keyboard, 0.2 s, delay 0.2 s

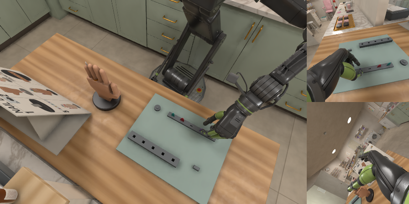R -348 301 730, 45 -17 -88, -89 -5 -45, 96, tips 15 -12 123, 21 106 124, 4 106 125, -13 107 122, -28 104 102. L 192 583 222, -43 88 19, 38 -2 92, 5, tips 15 -32 124, 15 -62 125, 6 -43 74, -10 -40 66, -21 -39 60. Base. Camera 643, 1 87 48, 100 -1 0

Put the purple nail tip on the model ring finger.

L> x1
